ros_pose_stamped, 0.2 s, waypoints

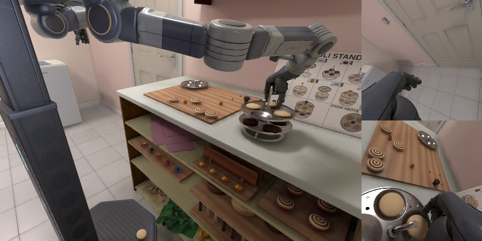R 482 -549 987, -5 -5 -100, 65 76 -7, 28, tips 15 16 124, 15 74 125, 6 44 67, -10 42 59, -22 40 54. L 335 504 1167, 0 0 -100, -79 -61 0, 96, tips 15 12 123, 21 -106 124, 4 -106 125, -13 -107 122, -28 -104 102. Base. Camera -237 -687 1230, 70 56 -44, 62 -78 -1
right_pose: {position: {x: 0.4823, y: -0.5494, z: 0.9867}, orientation: {x: -0.345, y: -0.938, z: 0.033, w: 0.013}}
right_gripper: {position: 0.0278}
right_thumb: {thumb_x: 0.0149, thumb_y: 0.0164, thumb_z: 0.1245}
right_index: {index_x: 0.0150, index_y: 0.0743, index_z: 0.1253}
right_middle: {middle_x: 0.0064, middle_y: 0.0439, middle_z: 0.0667}
right_ring: {ring_x: -0.0103, ring_y: 0.0416, ring_z: 0.0593}
right_little: {little_x: -0.0215, little_y: 0.0403, little_z: 0.0535}
left_pose: {position: {x: 0.3352, y: 0.5036, z: 1.1666}, orientation: {x: -0.898, y: 0.439, z: -0.001, w: 0.001}}
left_gripper: {position: 0.0960}
left_thumb: {thumb_x: 0.0151, thumb_y: 0.0120, thumb_z: 0.1231}
left_index: {index_x: 0.0211, index_y: -0.1057, index_z: 0.1242}
left_middle: {middle_x: 0.0040, middle_y: -0.1062, middle_z: 0.1253}
left_ring: {ring_x: -0.0125, ring_y: -0.1069, ring_z: 0.1215}
left_little: {little_x: -0.0281, little_y: -0.1044, little_z: 0.1022}
base: {forward: 0.0000, left: 0.0000, turn_left: 0.000}

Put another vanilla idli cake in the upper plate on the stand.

right_pose: {position: {x: 0.4829, y: -0.5497, z: 0.9901}, orientation: {x: -0.345, y: -0.938, z: 0.033, w: 0.013}}
right_gripper: {position: 0.0319}
right_thumb: {thumb_x: 0.0149, thumb_y: 0.0134, thumb_z: 0.1244}
right_index: {index_x: 0.0150, index_y: 0.0779, index_z: 0.1252}
right_middle: {middle_x: 0.0064, middle_y: 0.0439, middle_z: 0.0666}
right_ring: {ring_x: -0.0105, ring_y: 0.0419, ring_z: 0.0591}
right_little: {little_x: -0.0211, little_y: 0.0403, little_z: 0.0534}
left_pose: {position: {x: 0.3352, y: 0.5037, z: 1.1666}, orientation: {x: -0.898, y: 0.439, z: -0.001, w: 0.001}}
base: {forward: 0.0000, left: 0.0001, turn_left: 0.000}
